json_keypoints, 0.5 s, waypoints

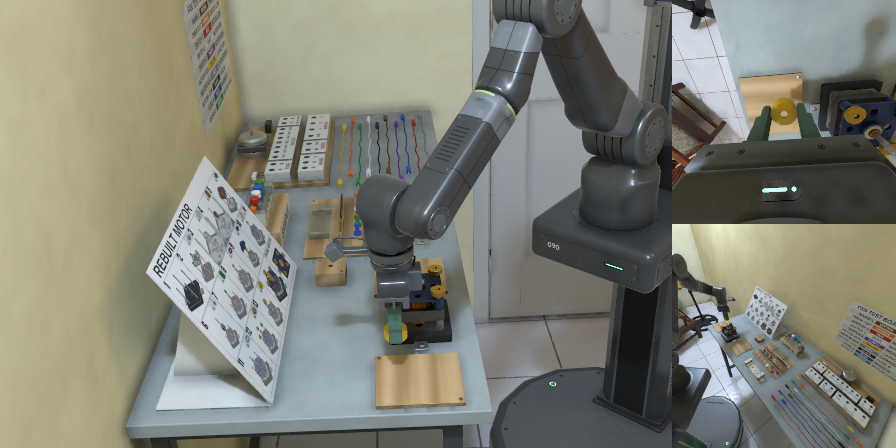R 638 -75 93, 1 0 -100, -72 -69 -1, 36. Base. Camera 1355 616 826, -58 -66 -47, -71 70 -9
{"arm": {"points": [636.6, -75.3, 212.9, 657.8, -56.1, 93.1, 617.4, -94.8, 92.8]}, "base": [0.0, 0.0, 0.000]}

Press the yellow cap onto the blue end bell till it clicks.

{"arm": {"points": [526.7, -127.9, 288.6, 543.2, -112.8, 168.6, 511.1, -143.5, 168.6]}, "base": [0.1, 0.0, 0.000]}
